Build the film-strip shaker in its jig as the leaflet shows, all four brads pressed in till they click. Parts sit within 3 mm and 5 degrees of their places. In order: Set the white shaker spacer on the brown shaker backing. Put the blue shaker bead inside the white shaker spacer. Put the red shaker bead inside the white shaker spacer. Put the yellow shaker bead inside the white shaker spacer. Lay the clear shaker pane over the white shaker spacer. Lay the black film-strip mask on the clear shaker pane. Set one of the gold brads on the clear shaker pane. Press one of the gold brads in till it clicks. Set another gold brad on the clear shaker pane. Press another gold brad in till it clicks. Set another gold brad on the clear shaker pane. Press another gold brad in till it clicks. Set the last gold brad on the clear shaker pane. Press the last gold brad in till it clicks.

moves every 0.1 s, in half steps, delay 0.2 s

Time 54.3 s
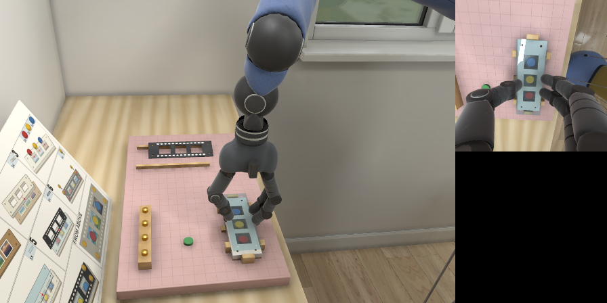C533 R514640412500600500599500514034t500471677i515527678m485528678e550511506

R502508498500502500500
R500508498
R500508498
R502504498
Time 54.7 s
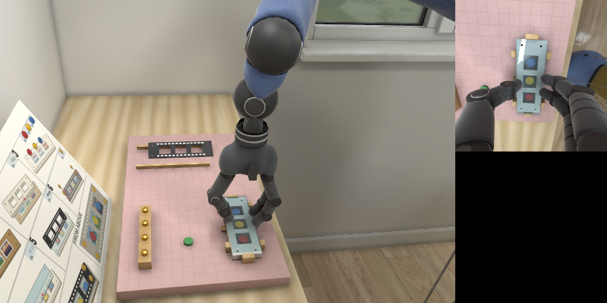C533 R514641412500600500599500513034t500471677i515527678m485528678e550512506

hold
hold
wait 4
R502498498502498500500
hold
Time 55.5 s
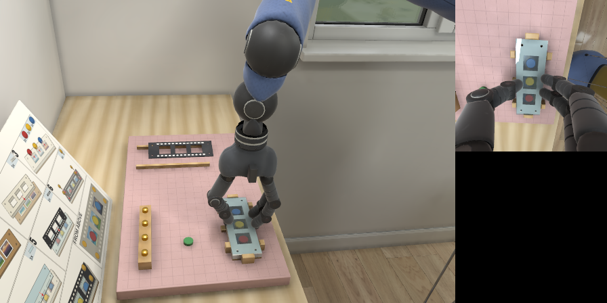C533 R514642412500600500599500513033t500472677i515527678m485528678e549513506

hold
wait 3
R502500498t500504499i500497499m500497499
Rt500500499i500500499m500500499
Rt500496500i500503500m500504500
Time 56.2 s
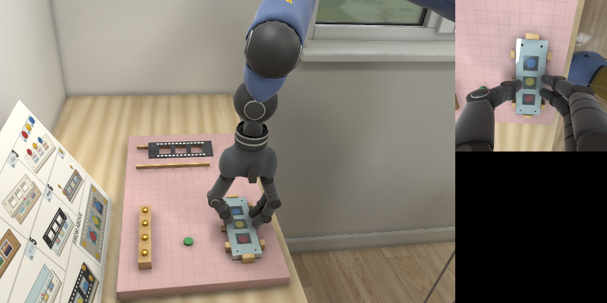C533 R514643412500600500599500514033t500472677i515528678m485528678e549513505

Rt500495500i500505500m500505500
Rt500494500
R501494496t500497500
R501486496
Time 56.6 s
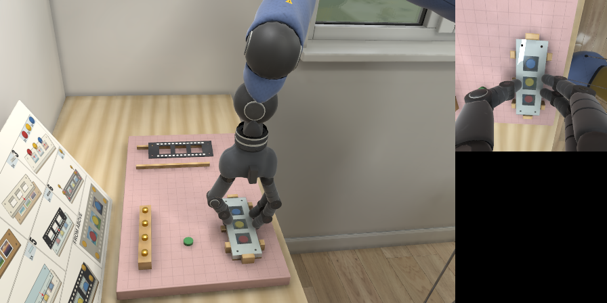C533 R514643413500600500599500514038t500469677i515530678m485530678e549513505

R502478498500502500500
R496472510500508500500e510486512
R488472526500516500500e515488523
R471480556502536500500e518500539
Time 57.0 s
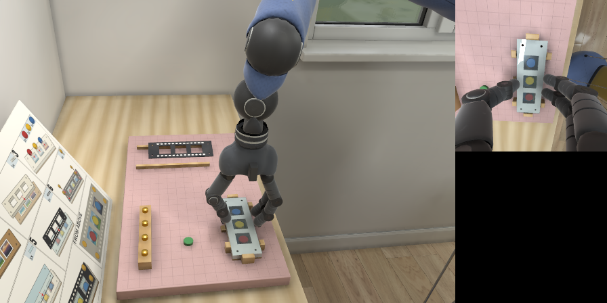C533 R514641412500600500599500513044t500466677i515532678m485532678e550512506

R458492584502556500500e522512552
R450498599504566501500
R447498605508570503500
R447496605511572506500e516498527
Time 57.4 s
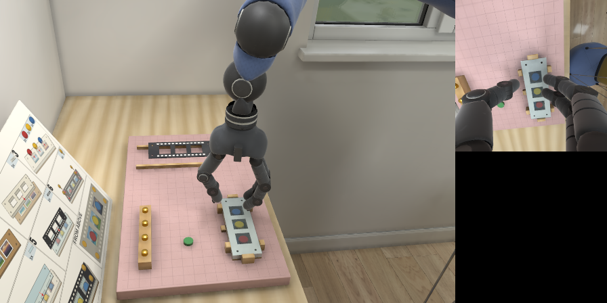C533 R508637424500600501599500487044t500466677i515532678m485532678e554511513

R447496605513572506500e515476508
R445494603513570508500e511482506
R445496605515570510500e506504513
R444496607512570512500e503516517
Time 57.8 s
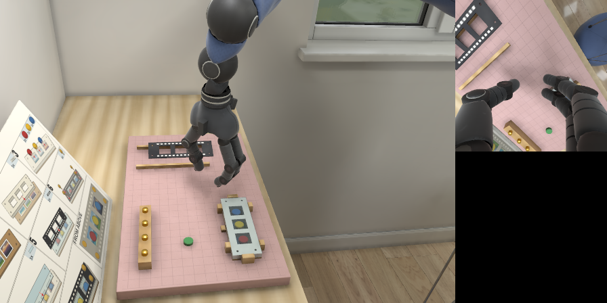C533 R496637447499600507579505439044t500466677i515532678m485532678e558510520

R447500603512568514500e501522516
R453506590510558514500e500522512
R464512571508546511500e496510499
R479518541505530507500e492500489
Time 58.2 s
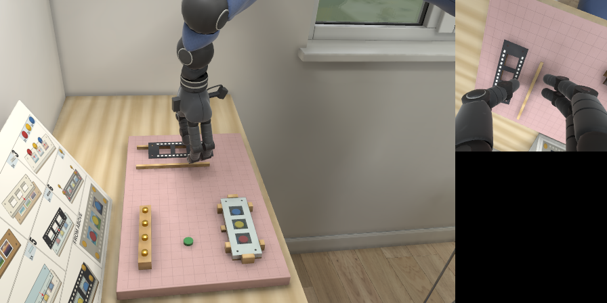C533 R484637470498599516538516409044t500466677i515532678m485532678e560511524

R489516517503514505500e490498484
R497510504e493502491
hold
hold
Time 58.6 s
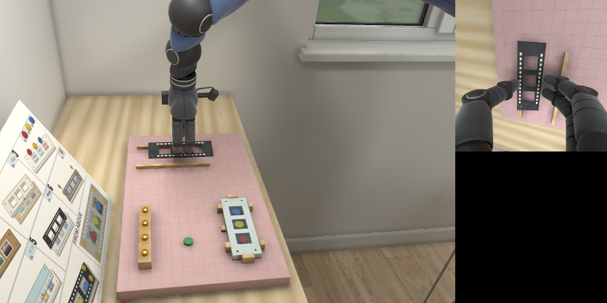C533 R478641481498598520513520403044t500466677i515532678m485532678e559512524

hold
hold
hold
hold
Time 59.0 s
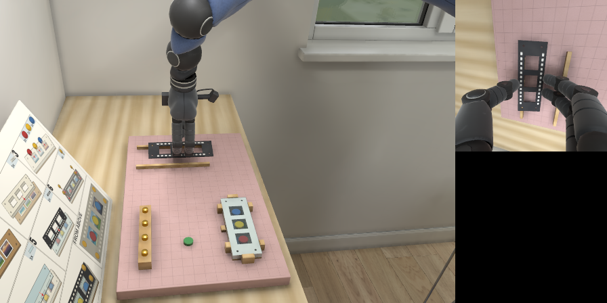C533 R478642482497598520513521403044t500466677i515532678m485532678e559511524

hold
R500500498
R498506498
R498510498
R500510500
R502508500
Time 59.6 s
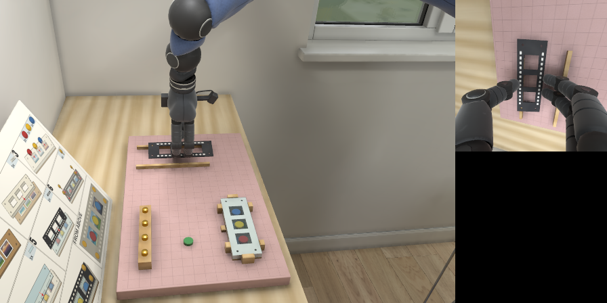C533 R477643482497598520514521403044t500466677i515532678m485532678e559512523

R502506500
hold
hold
Rt500505500i500495500m500495500
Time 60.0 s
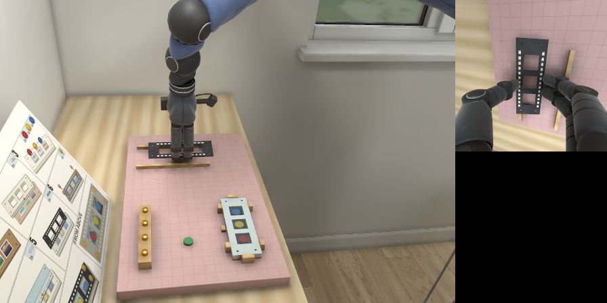C533 R477645482497598520514521403044t500466677i515532678m485532678e559513523

R502500498
Rt500505500m500495500
Rt500505500i500495500m500495500
Rt500505500i500495500m500495500
Rt500501500i500499500m500499500
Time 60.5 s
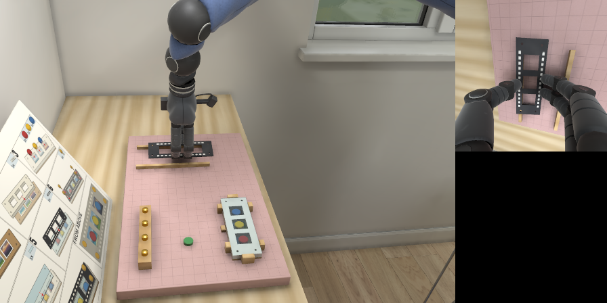C533 R477645482497598520513521403036t500470677i515528678m485528678e558514524

Rt500503499i500498499m500497499
Rt500505498i500497498m500496498
hold
Ri500496499
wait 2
R502492498
R502482498
R503468494
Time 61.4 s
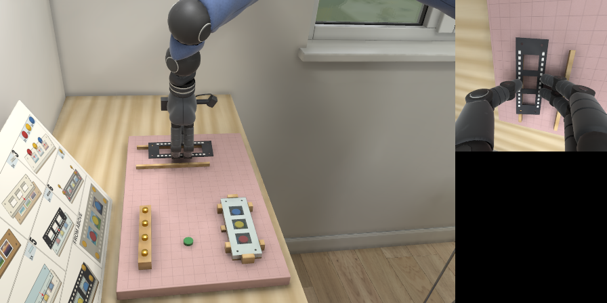C533 R477645482497598521514521403034t500472677i515528678m485528678e558514523

R508462487498494498500
R523462459495476495500
R537470431493458491500e502476488
R547482410494446489500e496476477
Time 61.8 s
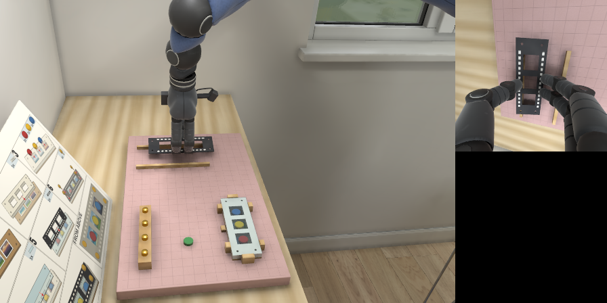C533 R478640481497598520515520403034t500471677i515528678m485528678e560511524

R548492400492440489500
R550498403491438491500
R552500403489438490500
R552498401489438492500e493492483
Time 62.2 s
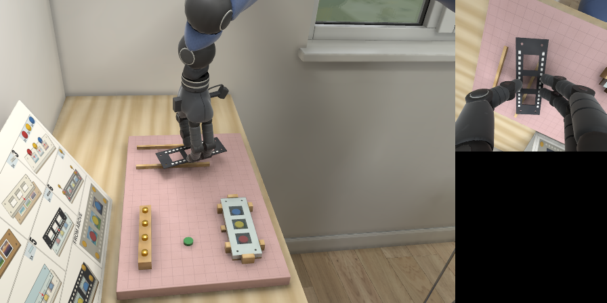C533 R487636464498599514551513415034t500471677i515528678m485528678e560505521

R552498401489438494500e491490478
R552498401489438494500e488492474
R550498401491438494500
R550498401492438497500
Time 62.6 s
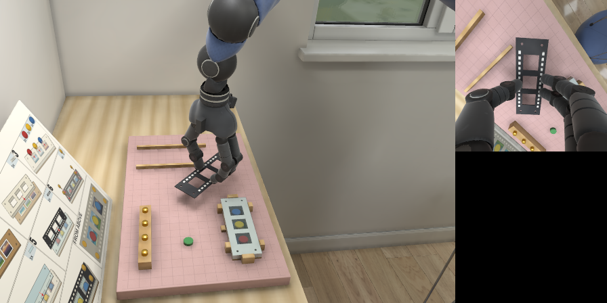C533 R498637443498600506584505446034t500471677i515528678m485528678e559502516

R550498403496440497500
R544502414498446500500
R536506429498456500500e483496457
R525512455498472500500e488502472
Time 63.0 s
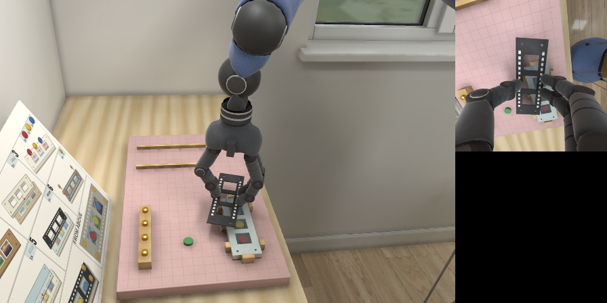C533 R509637422500600501599500490034t500471677i515528678m485528678e555500507

R514512476498486500500
R506508491
R503500496
hold
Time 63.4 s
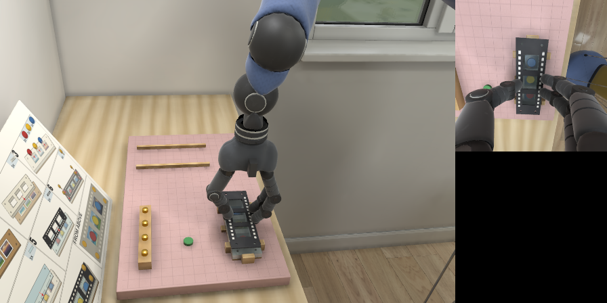C533 R514639412500600501599500513034t500471677i515528678m485528678e552499499

hold
hold
hold
hold
hold
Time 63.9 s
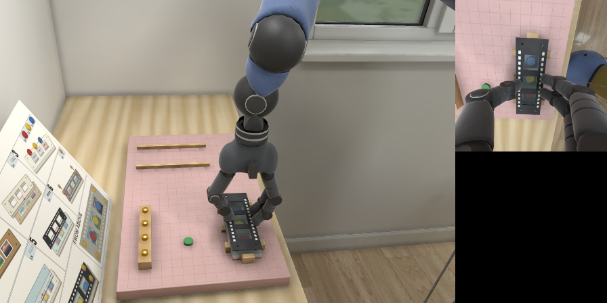C533 R514640412500600500599500513034t500471677i515528678m485528678e552500499

hold
R502502498500498500500
R502506498
R502508498
R502508498
R502508498
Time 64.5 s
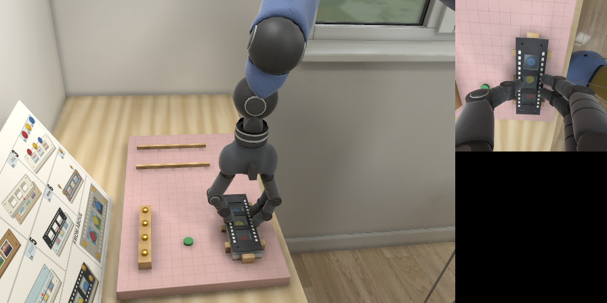C533 R514641412500600500599500514034t500471677i515528678m485528678e552500499

hold
hold
hold
hold
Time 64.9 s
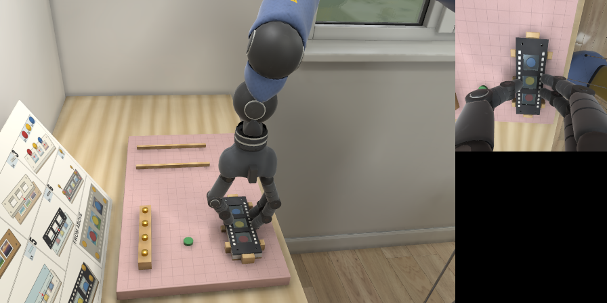C533 R514642412500600500599500514034t500471677i515528678m485528678e551502499

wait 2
R500500498t500504499i500497499m500497499
Rt500500499i500500499m500500499
Rt500496500i500504500m500504500
R503500496t500494500i500505500m500505500
Rt500494501i500506501m500506501
R502494498m500503500
R500478498i500501500
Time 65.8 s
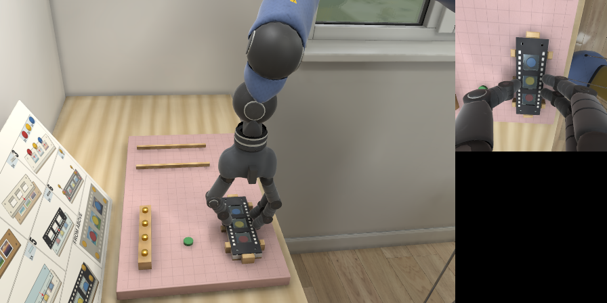C533 R514643412500600500599500514040t500468676i515531678m485531678e551502499

R502464498
R502462498
R502470498
R502484498
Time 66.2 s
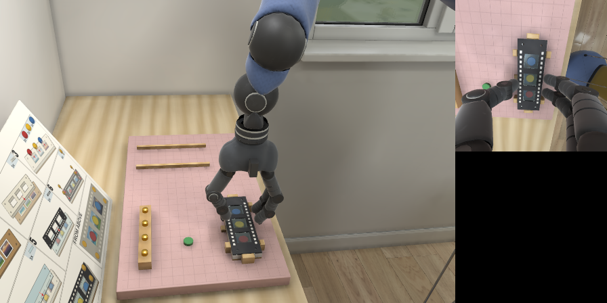C533 R514638412500600500599500514045t500465677i515533678m485533678e552500500

hold
hold
hold
Rt500492503i500508503m500508503
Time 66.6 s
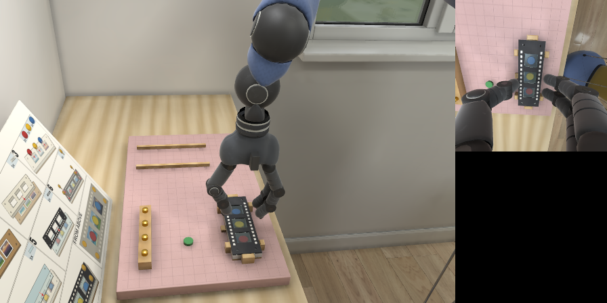C533 R514635412500600500599500514045t500465677i515533678m485533678e554498501

Rt500475505i500526505m500525505
Rt500453503i500545503m500545503
Rt500455498i500546498m500546498
Rt500469495i500530496m500530496
Rt500484495i500517496m500517496
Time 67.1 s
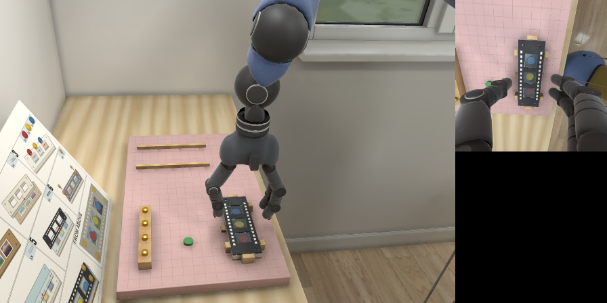C533 R514635412500600500599500514093t500441683i515557683m485556683e554498500

Rt500492497
Rt500495498i500504498
R501498496t500503499i500497499m500497499
R497498493t500512500i500489500m500488500
